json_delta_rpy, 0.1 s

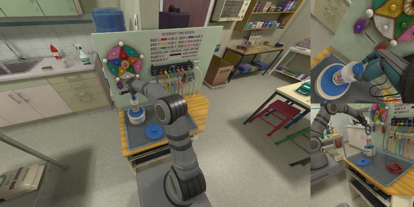R 631 104 260, 2 1 -100, 99 -11 2, 15, tips 12 19 105, 13 58 105, 6 37 60. Base. Head -18 44. Camera 18 134 766, 68 -22 -69, -31 -95 0

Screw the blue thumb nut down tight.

{"arm": {"position": {"x": -1.6, "y": 0.4, "z": -2.3}, "rotation": {"roll": 0.2, "pitch": 0.5, "yaw": -11.4}, "grip": 0.01, "thumb": {"thumb_x": -0.8, "thumb_y": -4.8, "thumb_z": 1.4}, "index": {"index_x": -0.6, "index_y": 5.2, "index_z": 1.3}}}
